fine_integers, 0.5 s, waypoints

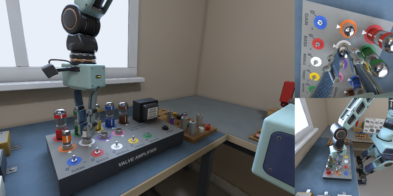R 471 269 99, 0 1 -100, 88 48 0, 20. Base. Camera 51 382 297, 76 -60 -24, -61 -79 5
47095,26940,9925,-15931,-26989,-90,1959,0,0,0

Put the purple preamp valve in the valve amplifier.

47104,26950,11158,-16030,-26927,-81,3249,2,-9,-3
